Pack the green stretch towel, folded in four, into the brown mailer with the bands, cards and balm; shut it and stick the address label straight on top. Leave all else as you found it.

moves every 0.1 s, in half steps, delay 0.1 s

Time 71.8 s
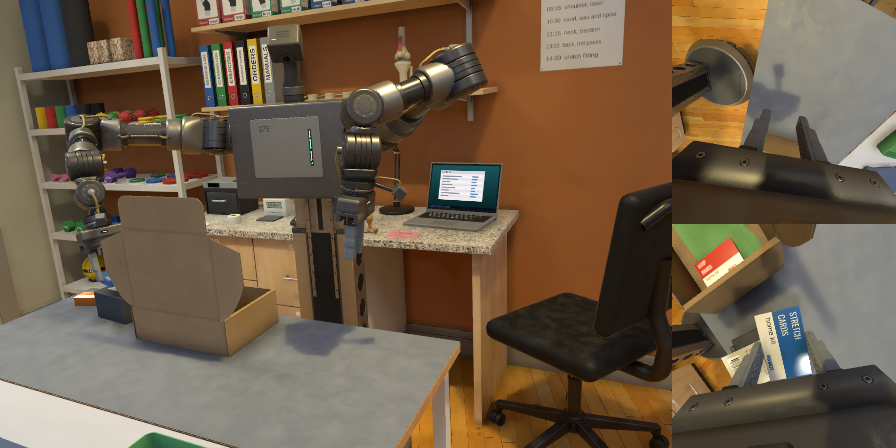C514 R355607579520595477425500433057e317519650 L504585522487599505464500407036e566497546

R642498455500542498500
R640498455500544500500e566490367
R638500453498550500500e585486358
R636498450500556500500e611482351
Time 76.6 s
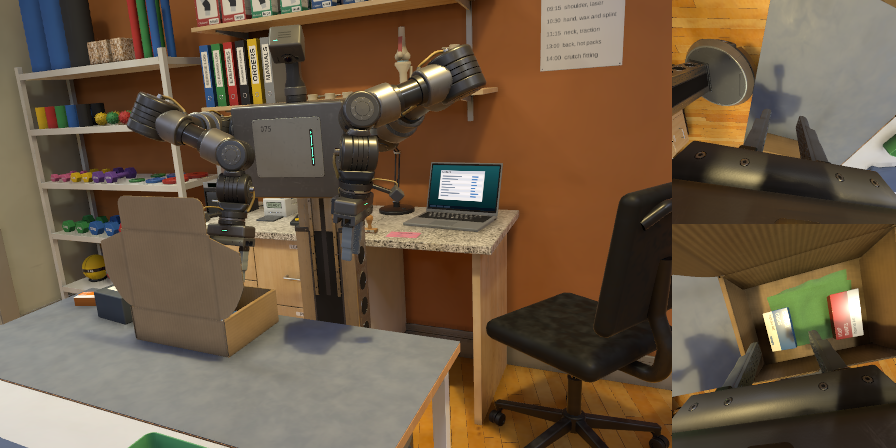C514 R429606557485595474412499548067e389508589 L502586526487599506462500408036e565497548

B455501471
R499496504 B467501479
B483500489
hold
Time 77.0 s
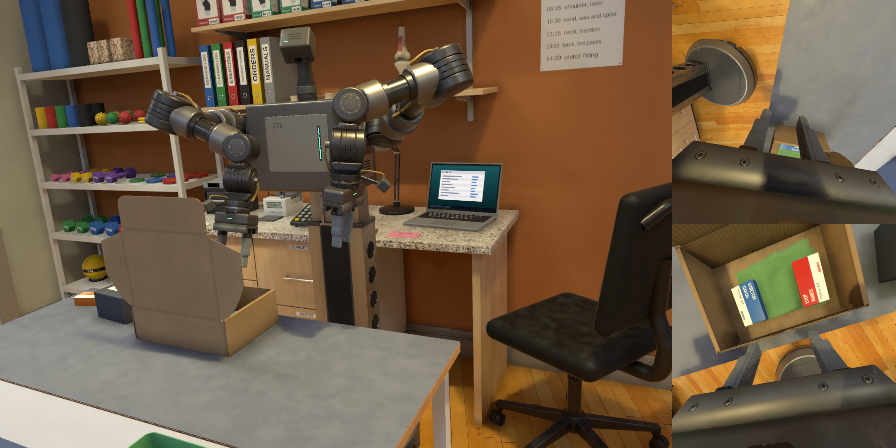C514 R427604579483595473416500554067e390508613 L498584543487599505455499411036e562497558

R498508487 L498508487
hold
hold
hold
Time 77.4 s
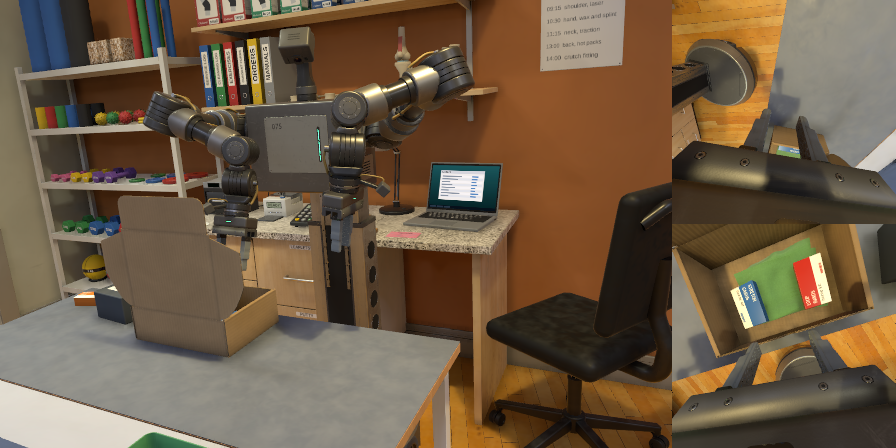C514 R427605577483595474416500554067e390508614 L498586540487599507455500411036e562497558

hold
hold
R451502514502516498500 L468490476502500502500
R403500532503530494500 L438474459503500505500
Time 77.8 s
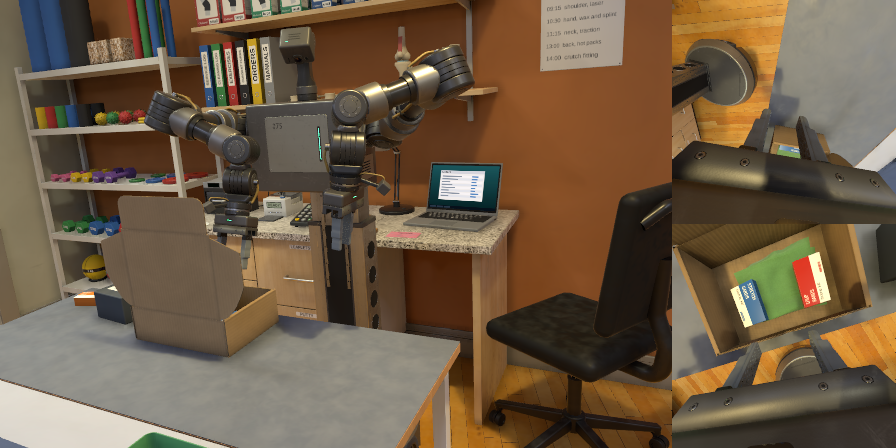C514 R427605578483595474416500554067e390508614 L498586541487599506455500411036e562497558

R370500547501540492500 L413462449503500507500
R366502548501540492500 L409462450503500507500
R368502546503540492500e398498564 L414464447503500509500
R375500543505540493500e403498568 L420466444505500509500
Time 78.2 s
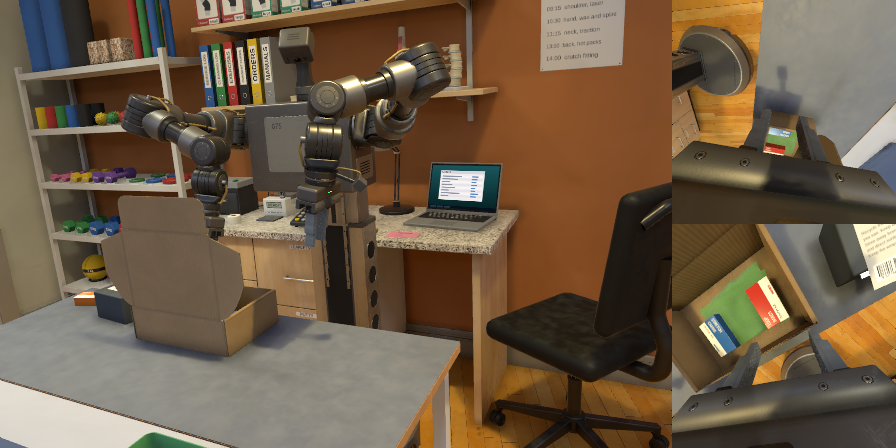C514 R403605586482596480433502574067e372509622 L482579531483598509455500411036e549495556

R377500544503542492500e410496574 L420466444505500509500
R374500545503542492500e416502577 L418466447503500507500
R372502545503540494500 L415466449503500507500
R371500545503540494500 L416464447503500507500
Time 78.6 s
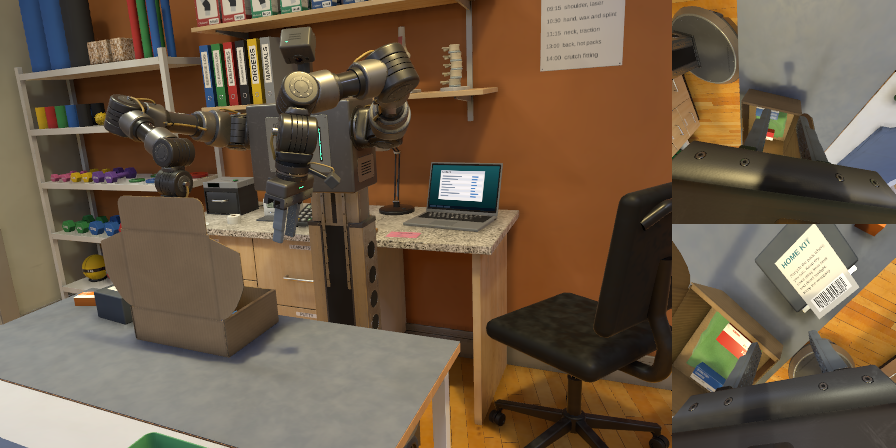C514 R379605594482598488456503590067e354508636 L467572520478597512455501411036e531494555

R372500545503540494500 L418466443503500509500
R375500543503540492500 L424468446503498509500
R375500543503540492500 L447476465
R375500543503540492500e459506570 L476488484500500502500
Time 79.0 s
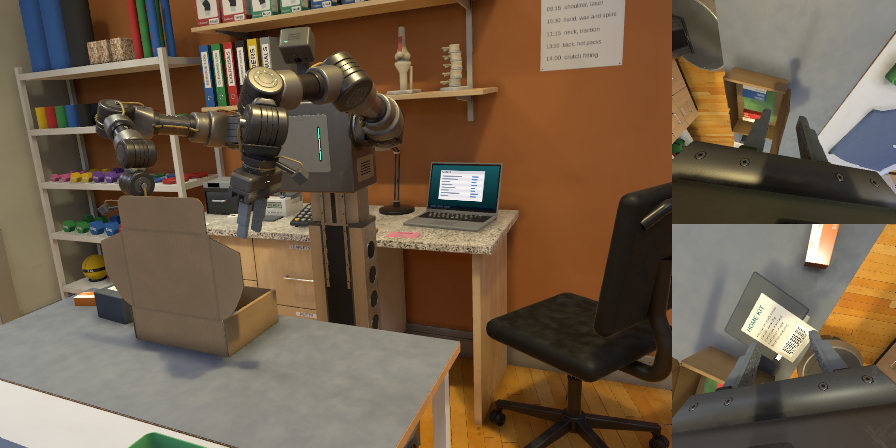C514 R354605602484599494481503598067e340510652 L452566510473595515455501411036e506497559

R377500544503540494500e469504560
R381502542503538494500e475508550
R394520540503534496500 L504500499
R406542537503526496500
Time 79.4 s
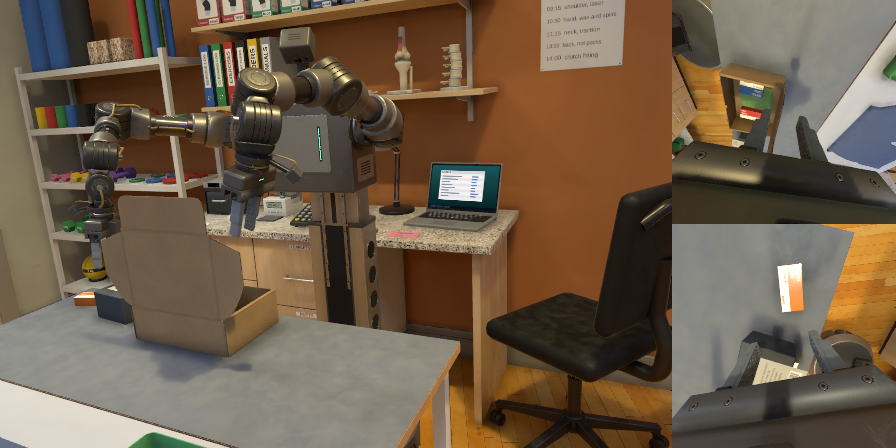C514 R330606610488599500507501600067e333512664 L451565509473595514455500411036e500499560

R428574530500516498500
R447588523
R473566514
R489528504
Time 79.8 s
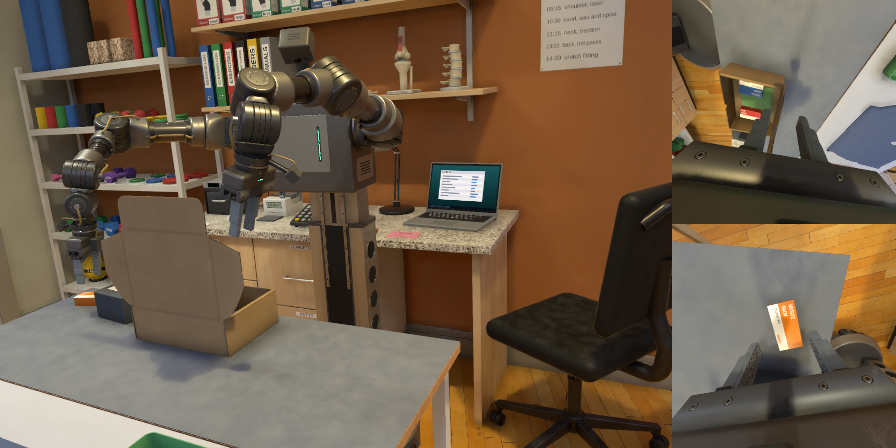C514 R317620616490600502517500598067e330521668 L450565509473595514455500411036e500499560

hold
R502498500
hold
hold
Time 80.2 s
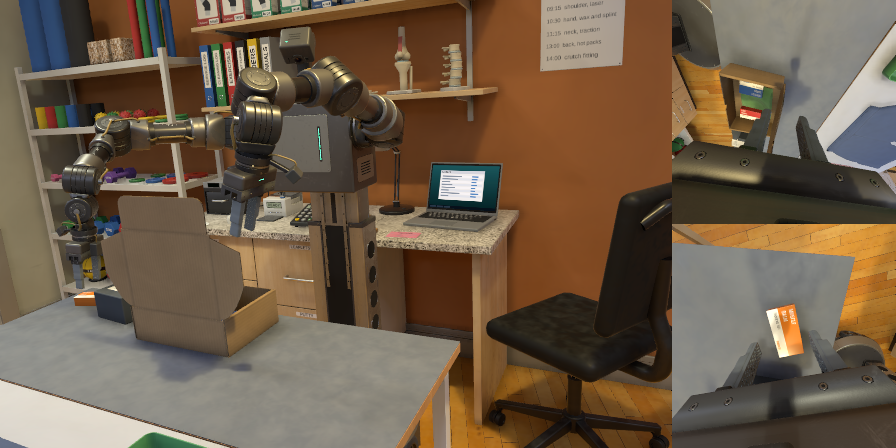C514 R316621616490599502517500599067e330523668 L451565509473595514455500411036e500499560

hold
L500498502
hold
hold
hold
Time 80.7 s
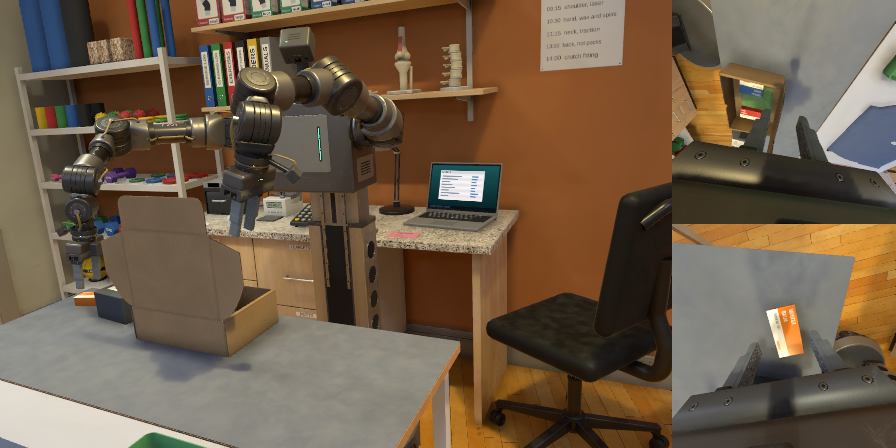C514 R316621616490599502517500599067e330523668 L450565509473595514455500411036e500499560

R500524500
R500546502
R499560504
R498558502
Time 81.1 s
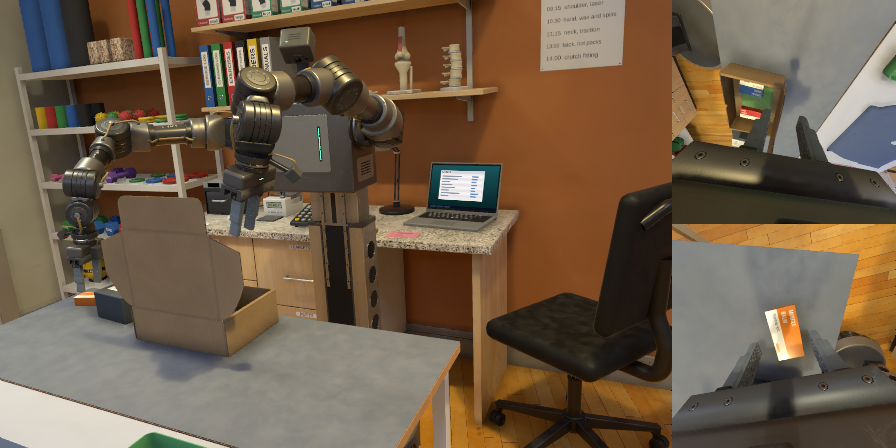C514 R316625616490599502517500599067e330525667 L450565509473595514455500411036e500499560

R498546502e504522487
R500530500 L502500502
R500514500500500500500
hold
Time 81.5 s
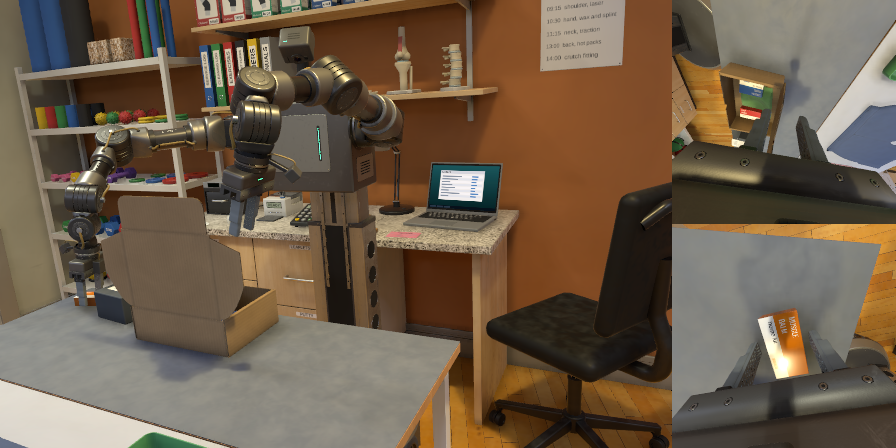C514 R316635616490599502517500599067e331530665 L450565509473595514455500411036e501498560

hold
R500500500500500500474
hold
hold
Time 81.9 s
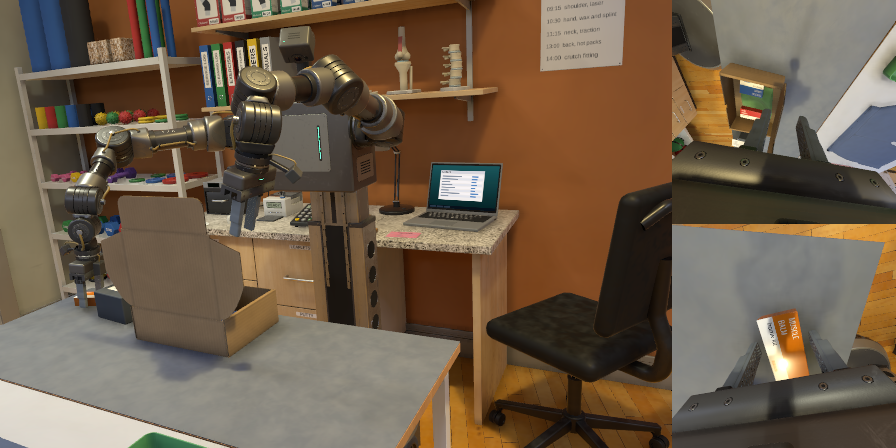C514 R316636616490599502517500599064e331531664 L450565509473595514455500411036e501498560

hold
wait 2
R502494500500500500496
R502470500
R500440500
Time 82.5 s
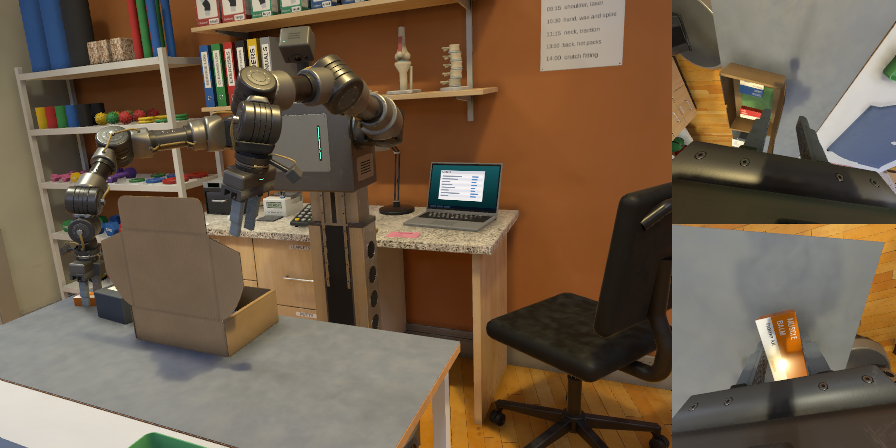C514 R316635616490599502517500599044e331531664 L450565509473595514455500411036e501498560

R500416500
R500406502
R500400500
R500404500
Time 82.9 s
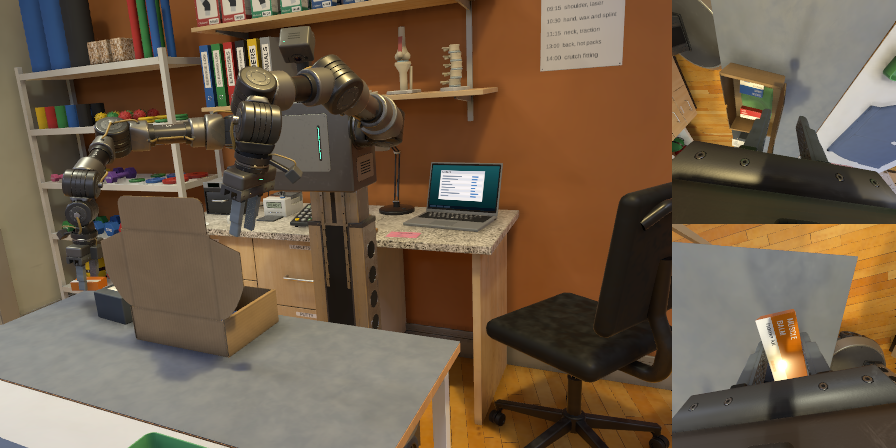C514 R316621616490599502517500599044e330523668 L450565509473595514455500411036e501498560

R502434500
hold
R500496500
hold
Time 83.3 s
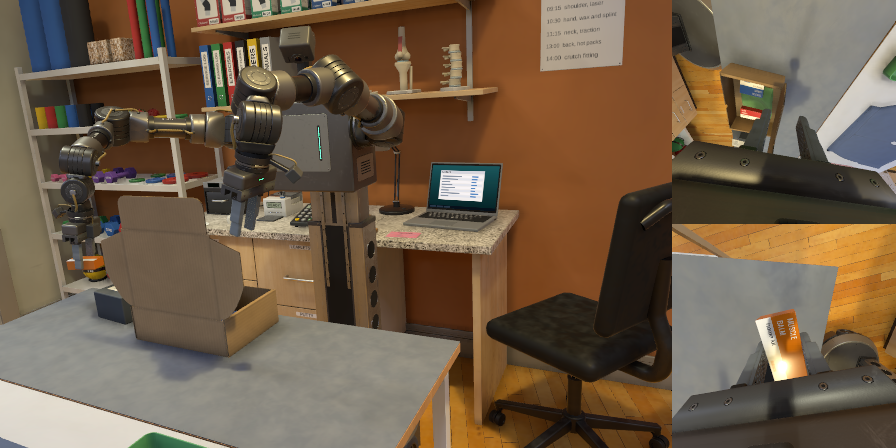C514 R316608617490599502517500599044e330515671 L451565509473595514455500411036e501498560

hold
hold
hold
R502500500
R502500498
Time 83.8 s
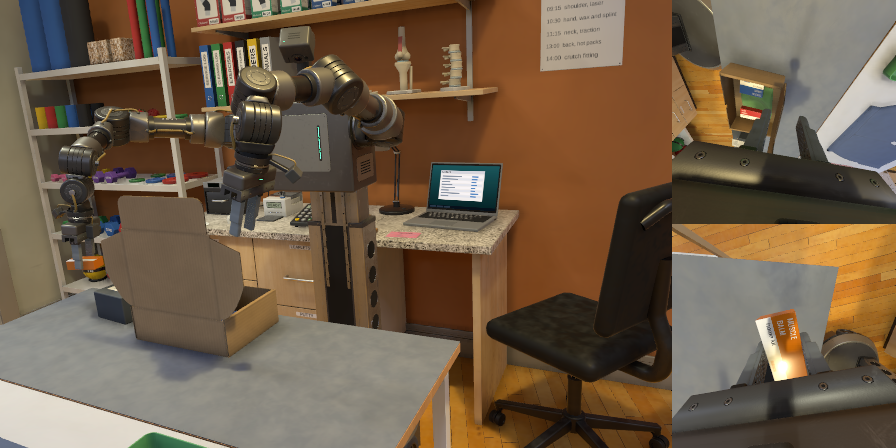C514 R316608616490599502517500599044e330516670 L450565509473595514455500411036e501498560

hold
hold
hold
R545498475500484500500e510490479
R588498448500468500500e520486457
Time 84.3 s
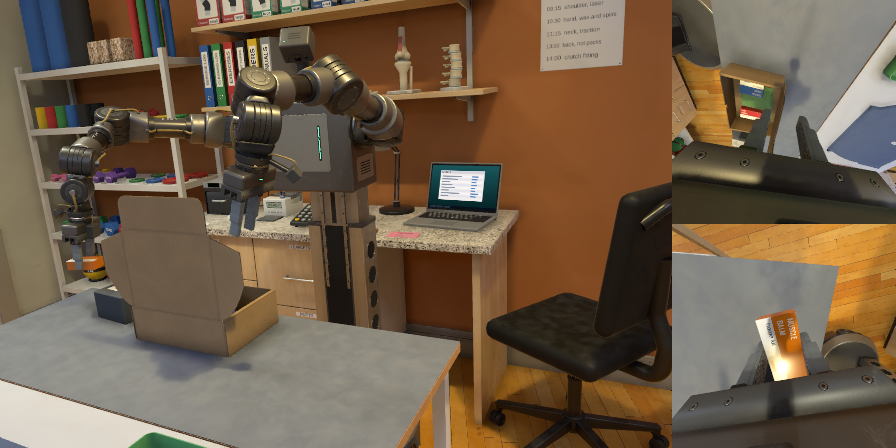C514 R316609616490599502517500599044e330516670 L450565509473595514455500411036e501498560

R615496431500458500500e529486436
R618496429500456500500e534488431
R618498429500456500500
R615498431500456500500
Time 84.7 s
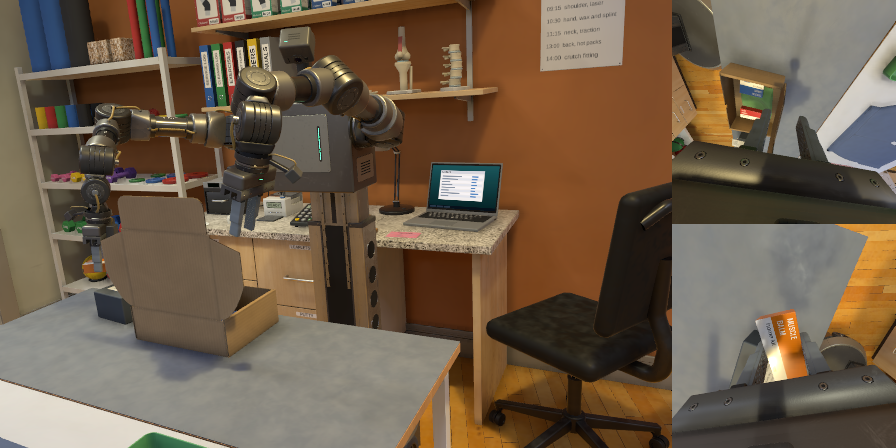C514 R335608605490599500493500600044e335513660 L450565509473595514455500411036e501498560

R613498432500458500500
R615498433500458498500
R617498431500456498500
R617498431498456500500e570494421
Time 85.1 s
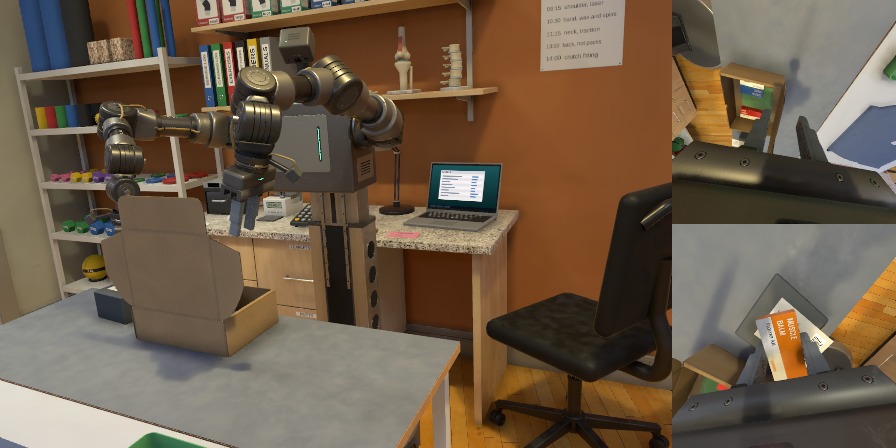C514 R357608592490599497465499594044e345512645 L450565509473595514455500411036e501498560

R617498431498456500500e576492424
R615498433500458500500
R615498431500458500500
R615498431500458500500
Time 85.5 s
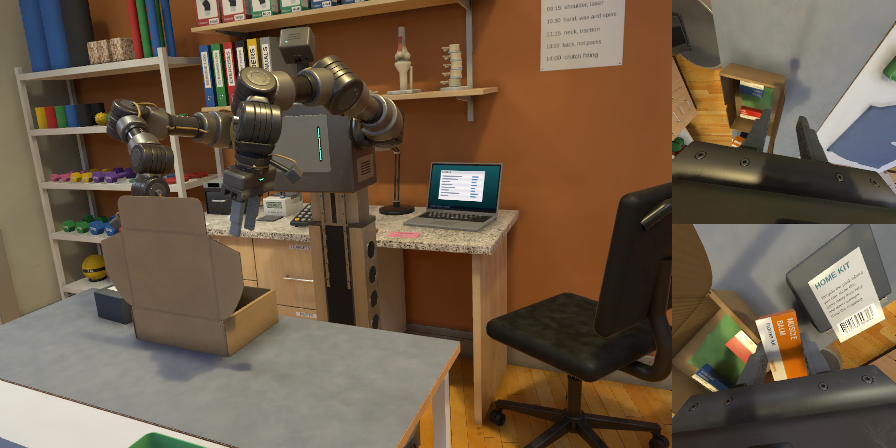C514 R380608579492599494439499579044e359512630 L450565509473595514455500411036e501499560

R615498431498456500500
R615500433498456498500
R604510439498462498500
R588524448500468500500e590518459
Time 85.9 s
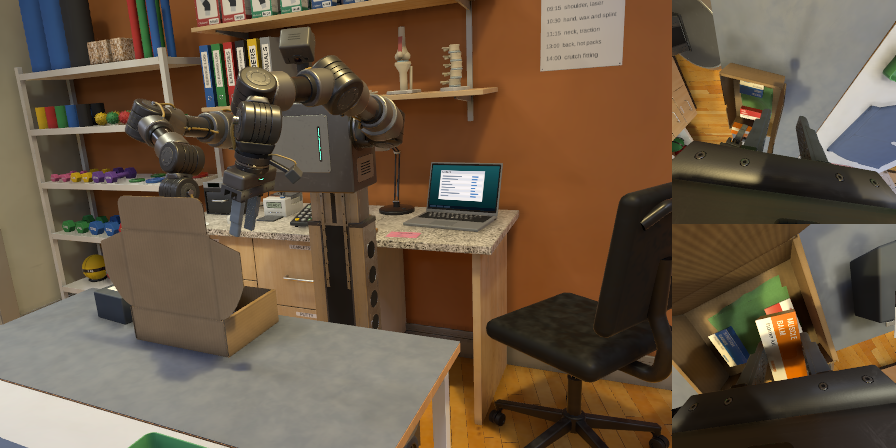C514 R403608565494599492419500558044e377513618 L450565509473595514455500411036e501499560

R554554469500480500500
R525582486
R502598498498498500500
R498594500
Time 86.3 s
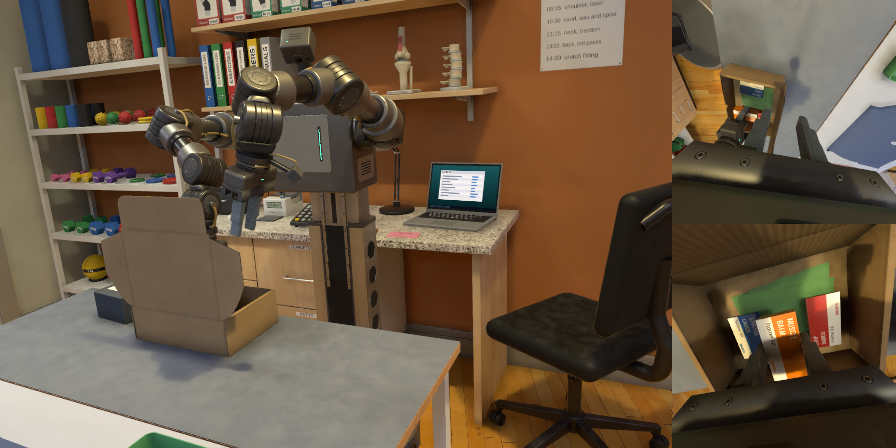C514 R415617558495600492411499545044e390520612 L451565509473595514455500411036e501499560

R498570502
R500544502500500500510
R502520500
hold
